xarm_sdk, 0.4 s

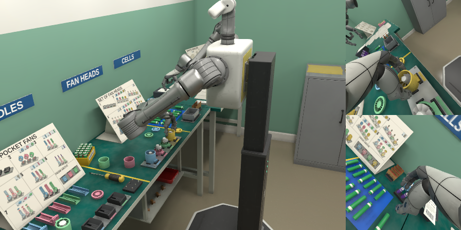R 573 -499 168, 0 0 -100, 96 26 1, 56, tips 13 15 134, 25 87 136, 7 87 136, -11 43 71. L 390 -52 62, -1 1 -100, 8 100 0, 58, tips 12 -13 134, 25 -88 135, 7 -88 135, -11 -44 71. Base. Camera -268 1404 863, 37 -84 -40, -92 -39 -4
right.set_servo_cartesian([573.4, -499.1, 167.6, 179.7, -0.2, 105.2])
right.set_gripper_position(460)
right.move_thumb(12.7, 14.5, 134.0)
right.move_index(25.5, 86.6, 135.9)
right.move_middle(7.0, 87.0, 135.6)
right.move_ring(-10.7, 43.2, 71.1)
left.set_servo_cartesian([389.9, -52.4, 61.8, 179.7, -0.8, 175.3])
left.set_gripper_position(479)
left.move_thumb(12.5, -13.4, 133.9)
left.move_index(25.4, -88.1, 135.3)
left.move_middle(6.6, -88.0, 135.3)
left.move_ring(-10.9, -43.8, 71.0)
base.move(0.0, 0.0, 0.0)

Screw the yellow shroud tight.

right.set_servo_cartesian([573.4, -499.0, 167.9, 179.7, -0.1, 105.2])
right.set_gripper_position(461)
right.move_thumb(12.9, 14.1, 134.1)
right.move_index(25.5, 86.5, 135.9)
right.move_middle(6.9, 86.5, 135.5)
right.move_ring(-10.8, 43.6, 70.6)
left.set_servo_cartesian([390.3, -54.0, 62.9, 180.2, 0.1, 204.0])
left.set_gripper_position(478)
left.move_thumb(12.7, -13.5, 133.9)
left.move_index(25.4, -88.3, 135.3)
left.move_middle(6.6, -87.8, 135.3)
left.move_ring(-10.9, -43.8, 71.1)
base.move(0.0, 0.1, 0.0)
